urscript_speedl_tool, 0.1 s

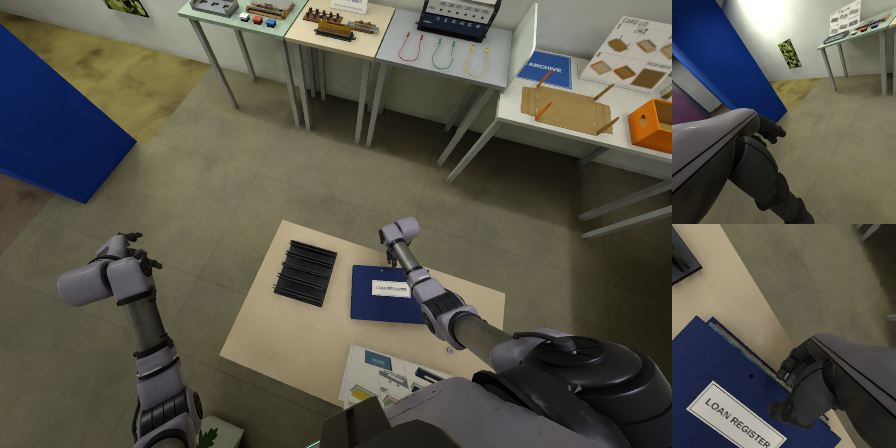R 237 957 194, 3 65 -76, -1 76 65, 30, tips 15 25 124, 22 69 125, 5 69 125, -11 40 66, -27 37 59. L -556 654 168, 0 99 15, 70 11 -70, 96, tips 15 12 123, 26 -105 124, 5 -106 125, -16 -106 122, -40 -102 103. Base. Camera 1820, 0 93 36, 100 0 0

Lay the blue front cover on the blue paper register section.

speedl(in_tool([-0.003, -0.026, -0.019, 0.22, 0.02, -0.03]), a=5) # right
rq_move(177) # right
set_thumb([0.000, 0.000, 0.000]) # right
set_index([0.000, 0.000, 0.000]) # right
set_middle([0.000, 0.000, 0.000]) # right
set_ring([0.000, 0.000, 0.000]) # right
set_little([0.000, 0.000, 0.000]) # right
speedl(in_tool([0.000, 0.000, 0.000, 0.00, 0.00, 0.00]), a=5) # left
rq_move(0) # left
set_thumb([0.000, 0.000, 0.000]) # left
set_index([0.000, 0.000, 0.000]) # left
set_middle([0.000, 0.000, 0.000]) # left
set_ring([0.000, 0.000, 0.000]) # left
set_little([0.000, 0.000, 0.000]) # left
set_base([0.000, 0.000, 0.00])
